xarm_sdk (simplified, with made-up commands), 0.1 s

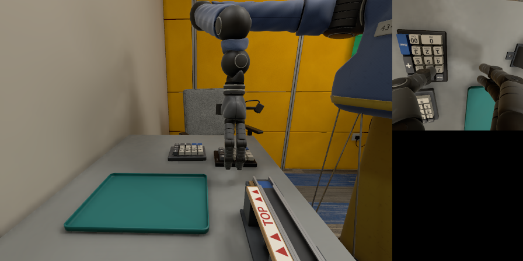R 612 -124 55, 5 9 -99, 40 91 10, 96, tips 0 -60 175, 15 58 178, -15 58 178. Base. Camera 881 320 286, -32 -90 -29, -94 34 -1
arm.set_servo_cartesian([612.1, -123.6, 54.7, 174.1, 0.2, 156.2])
arm.set_gripper_position(533)
arm.move_thumb(0.0, -60.1, 175.4)
arm.move_index(15.2, 58.0, 178.0)
arm.move_middle(-15.2, 58.0, 177.9)
base.move(0.0, 0.0, 0.0)

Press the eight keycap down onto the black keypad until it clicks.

arm.set_servo_cartesian([611.9, -123.2, 41.8, 173.0, 0.0, 155.7])
arm.set_gripper_position(536)
arm.move_thumb(0.0, -60.1, 176.5)
arm.move_index(15.2, 58.2, 178.0)
arm.move_middle(-15.2, 58.3, 177.9)
base.move(-0.1, -0.1, 0.0)
